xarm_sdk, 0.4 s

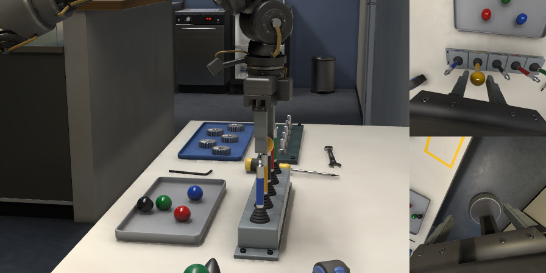R 457 19 272, 0 0 -100, 0 -100 0, 110. L 583 541 162, 0 0 -100, -60 80 0, 40. Camera 1467 -195 456, -80 55 -24, 57 82 -1
right.set_servo_cartesian([456.6, 18.9, 272.1, 180.0, 0.0, 0.0])
right.set_gripper_position(850)
left.set_servo_cartesian([583.3, 541.2, 162.2, 179.9, 0.1, -143.1])
left.set_gripper_position(307)

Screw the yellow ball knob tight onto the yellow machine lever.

right.set_servo_cartesian([456.7, 18.7, 272.2, 180.0, 0.0, 0.0])
left.set_servo_cartesian([583.7, 540.8, 162.2, 180.0, 0.2, -88.7])
